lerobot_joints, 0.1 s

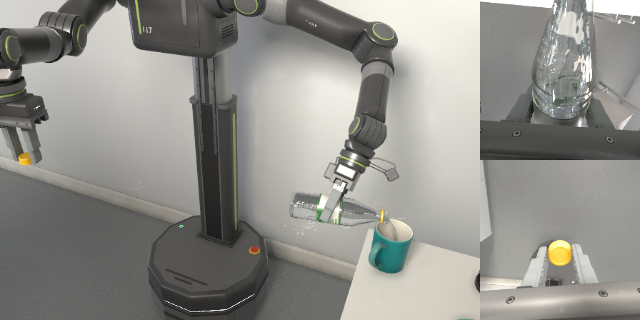R joints 78 -10 29 8 -103 -165, 676 27 288, 0 -1 -100, 19 -98 1, 30. L joints -26 67 90 97 -34 63, 377 564 102, 57 -20 -80, 82 5 57, 56. Torso joints 820. Camera 1107 704 673, -77 -38 -51, -43 90 -1
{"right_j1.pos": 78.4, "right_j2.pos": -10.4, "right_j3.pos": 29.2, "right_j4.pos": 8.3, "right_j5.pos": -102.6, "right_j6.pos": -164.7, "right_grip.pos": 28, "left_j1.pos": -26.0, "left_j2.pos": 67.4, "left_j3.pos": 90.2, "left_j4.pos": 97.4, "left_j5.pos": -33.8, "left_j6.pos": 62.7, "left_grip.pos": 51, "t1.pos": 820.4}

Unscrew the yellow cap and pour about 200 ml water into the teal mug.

{"right_j1.pos": 78.3, "right_j2.pos": -10.4, "right_j3.pos": 29.4, "right_j4.pos": 8.2, "right_j5.pos": -102.7, "right_j6.pos": -164.7, "right_grip.pos": 0, "left_j1.pos": -26.1, "left_j2.pos": 67.9, "left_j3.pos": 90.2, "left_j4.pos": 98.8, "left_j5.pos": -34.2, "left_j6.pos": 62.4, "left_grip.pos": 46, "t1.pos": 820.5}
